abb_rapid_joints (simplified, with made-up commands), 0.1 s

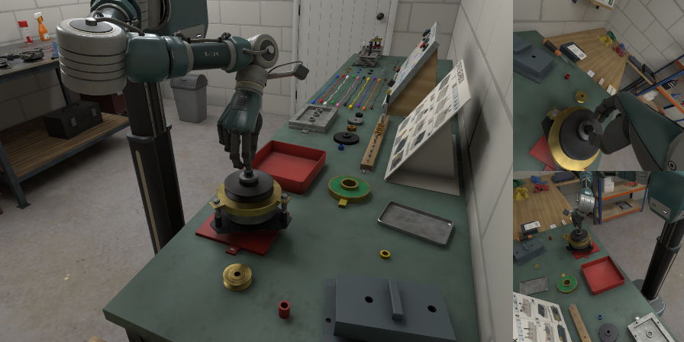R joints 77 59 -92 124 59 -116 148, 422 -274 185, 0 0 -100, 7 -100 0, 25, tips 15 27 124, 24 66 126, 6 67 125, -10 40 66, -21 39 59. Torso joints 824. Base. Camera 713 -849 534, -37 78 -51, 91 42 -2
MoveAbsJ [77.5,59.4,-91.6,123.8,58.8,-115.5,148.0], v10, fine, tool0;
g_MoveTo 24.8;
Set_thumb [15.1,26.8,124.0];
Set_index [23.8,66.4,125.6];
Set_middle [6.0,66.8,125.4];
Set_ring [-10.0,40.2,65.7];
Set_little [-21.0,39.3,59.5];
Set_torso [823.9];
Set_base [0.0,0.0,0.0];

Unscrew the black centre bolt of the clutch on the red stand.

MoveAbsJ [77.7,59.2,-91.9,123.5,59.2,-115.6,148.5], v20, fine, tool0;
g_MoveTo 24.7;
Set_thumb [15.1,27.3,124.3];
Set_ring [-10.1,40.3,65.4];
Set_little [-20.7,39.3,59.5];
Set_base [-0.2,0.0,0.0];
